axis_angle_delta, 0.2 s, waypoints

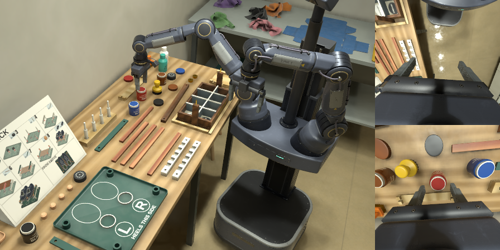R 262 -696 90, 0 0 -100, 98 21 0, 64. L 371 -72 321, 0 0 -100, 0 100 0, 110. Base. Camera 1496 424 1175, -65 -43 -63, -59 81 5

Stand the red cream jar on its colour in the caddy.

right position: 0.1 0.0 -1.3
left rotation: -0.68 -0.74 0.01 0.1
